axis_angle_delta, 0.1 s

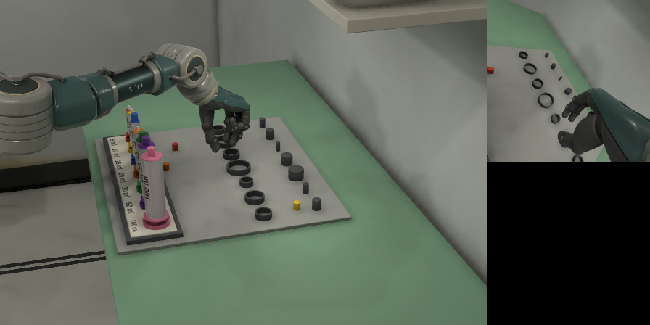R 596 -99 121, 2 2 -100, 71 70 3, 23, tips 15 28 124, 24 66 125, 7 66 125, -10 40 66, -22 40 59. Camera 590 -1510 805, 3 89 -46, 100 -4 -2

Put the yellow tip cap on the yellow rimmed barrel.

position: 4.6 -2.5 -1.3; rotation: -0.48 0.28 0.83 1.2; gripper: 2.4; thumb: 0.0 0.0 0.0; index: 0.0 0.1 0.0; middle: 0.0 0.0 0.0; ring: 0.0 0.0 0.0; little: 0.0 0.0 0.0
